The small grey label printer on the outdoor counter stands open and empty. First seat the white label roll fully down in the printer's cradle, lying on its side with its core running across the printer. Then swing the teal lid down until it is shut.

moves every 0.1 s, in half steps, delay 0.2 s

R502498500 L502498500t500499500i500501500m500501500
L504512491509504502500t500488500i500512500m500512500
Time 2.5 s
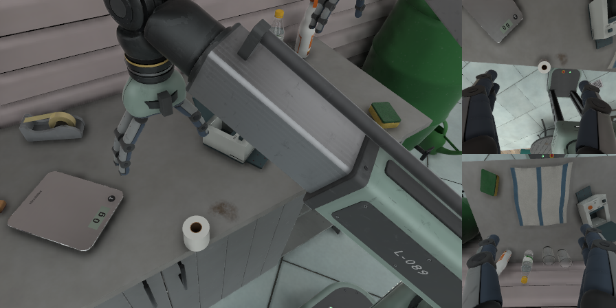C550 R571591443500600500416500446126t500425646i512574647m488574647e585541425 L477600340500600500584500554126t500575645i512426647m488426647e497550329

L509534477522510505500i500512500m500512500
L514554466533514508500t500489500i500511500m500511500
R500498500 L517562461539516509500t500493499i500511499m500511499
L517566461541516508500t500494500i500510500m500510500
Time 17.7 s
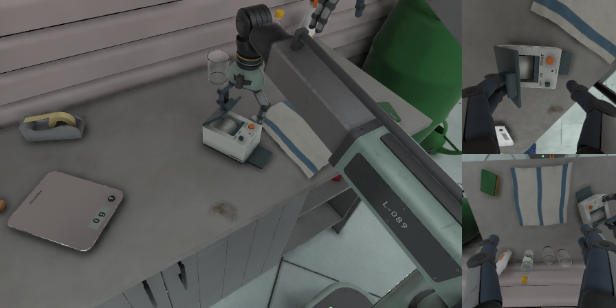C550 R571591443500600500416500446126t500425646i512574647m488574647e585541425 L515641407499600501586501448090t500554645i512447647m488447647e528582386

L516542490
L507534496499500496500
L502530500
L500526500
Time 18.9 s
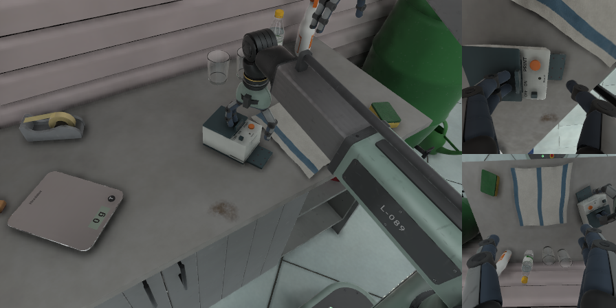C550 R571591442500600500416500446126t500425646i512574647m488574647e585541425 L520651404501600500586499448090t500554645i512447646m488447646e532592383

L507408496m500501501
L520384489
L533392482
L538414478
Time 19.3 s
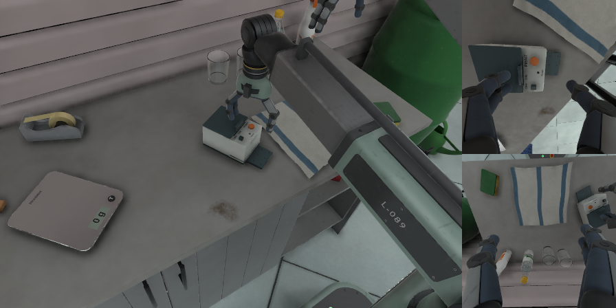C550 R571591443500600500416500446126t500425646i512574647m488574647e585541425 L521641403504600498586495448090t500554645i512447647m488447647e531586383

L529450483
L514476490m500500499
hold
hold
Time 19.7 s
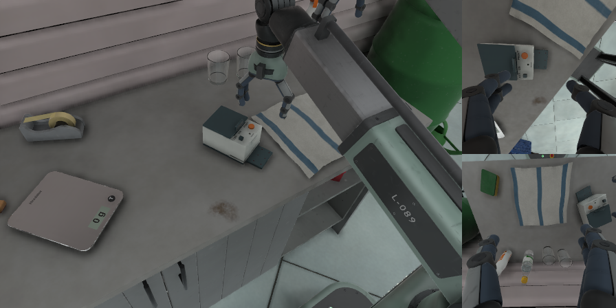C550 R571591443500600500416500446126t500425646i512574647m488574647e585541425 L526628400504600497585495448090t500554645i512447647m488447647e535573380

hold
hold
hold
hold
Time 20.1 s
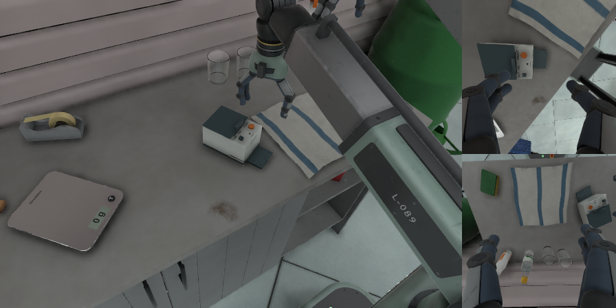C550 R571591443500600500416500446126t500425646i512574647m488574647e585541425 L526627400505600497585495448090t500554645i512447647m488447646e536572380

hold
hold
hold
hold
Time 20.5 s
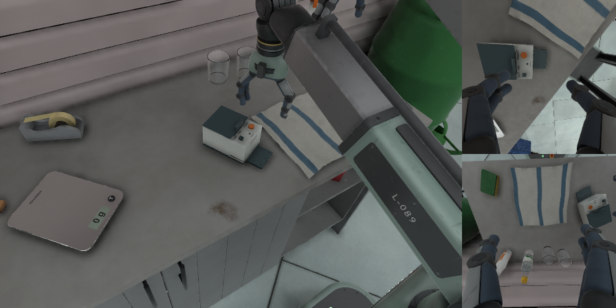C550 R571591443500600500416500446126t500425646i512574647m488574647e585541425 L526627400505600497585495448090t500554645i512447647m488447646e536572380

hold
hold
hold
hold
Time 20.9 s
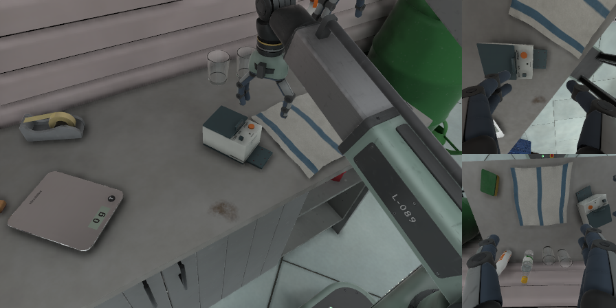C550 R571591443500600500416500446126t500425646i512574647m488574647e585541425 L526627400505600497585495448090t500554645i512447647m488447646e536572380

hold
hold
hold
hold
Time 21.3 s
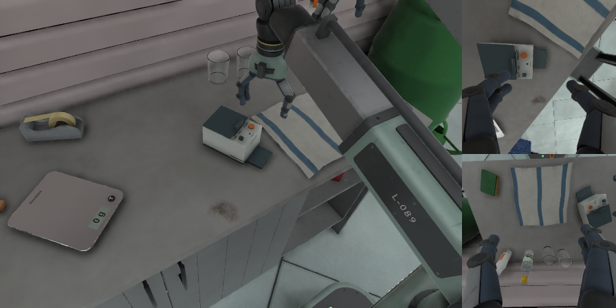C550 R571591443500600500416500446126t500425646i512574647m488574647e585541425 L526627400505600497585495448090t500554645i512447647m488447646e536572380

done
